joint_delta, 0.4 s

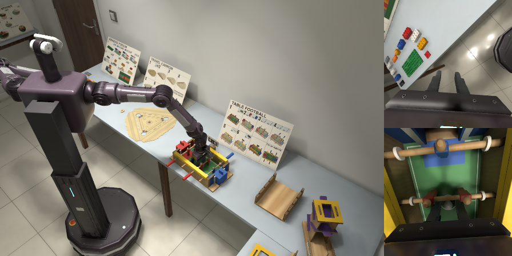R joints 14 94 -96 66 -8 28 36, 97 -713 31, 0 0 -100, -77 64 0, 34. L joints 94 53 -124 118 -46 -32 -117, 466 199 152, 42 -2 -91, -90 -13 -42, 33. Torso joints 804. Base. Camera -1117 -816 1446, 73 9 -68, 10 -99 -2

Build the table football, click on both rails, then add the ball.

R503589527583465503479500 L500501500500501500499500 B500500500
